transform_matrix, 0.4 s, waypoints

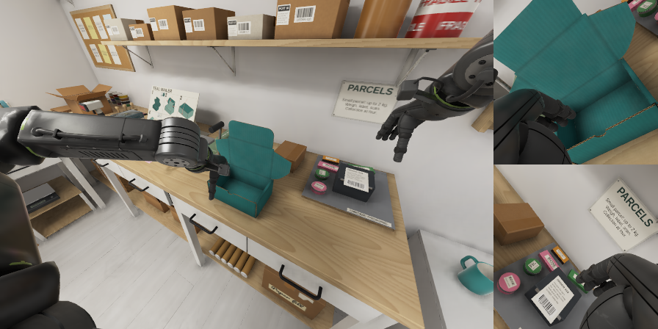R 538 -185 1166, 0 0 -100, 100 0 0, 81, tips 13 -10 103, 18 89 104, 3 90 105, -11 90 102, -24 88 86. L 436 198 1036, 0 0 -100, -100 0 0, 81, tips 13 10 103, 18 -89 104, 3 -90 105, -11 -90 102, -24 -88 86. Base. Head 17 36. Camera 136 26 1351, 77 24 -60, 30 -96 0
right matrix: 0.001 1.000 -0.003 0.538 1.000 -0.001 0.000 -0.185 0.000 -0.003 -1.000 1.166; gripper: 0.081; thumb: 0.013 -0.010 0.103; index: 0.018 0.089 0.104; middle: 0.003 0.090 0.105; ring: -0.011 0.090 0.102; little: -0.024 0.088 0.086
left matrix: 0.000 -1.000 -0.002 0.436 -1.000 0.000 -0.001 0.198 0.001 0.002 -1.000 1.036; gripper: 0.081; thumb: 0.013 0.010 0.103; index: 0.018 -0.089 0.104; middle: 0.003 -0.090 0.105; ring: -0.011 -0.090 0.102; little: -0.024 -0.088 0.086
base: 0.000 0.000 0.000
head: 0.300 0.635

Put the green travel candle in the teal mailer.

right matrix: 0.000 1.000 -0.001 0.538 1.000 0.000 -0.001 -0.184 -0.001 -0.001 -1.000 1.166
left matrix: 0.000 -1.000 -0.001 0.436 -1.000 0.000 0.000 0.198 0.000 0.001 -1.000 1.036
base: 0.020 -0.028 0.241
